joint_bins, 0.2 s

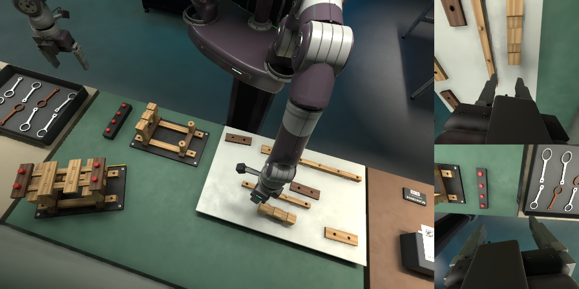R joints 25 53 -9 85 0 50 -64, 510 -396 224, 0 0 -100, 64 -77 0, 94. L joints 32 23 59 74 2 24 63, 375 380 89, 1 -1 -100, 99 12 1, 42. Torso joints 878. Base. Camera 650 388 819, -38 -28 -88, -67 74 5

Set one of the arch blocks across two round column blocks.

128 128 128 128 128 128 128 255 148 147 119 112 130 135 128 113 128 128 128 128
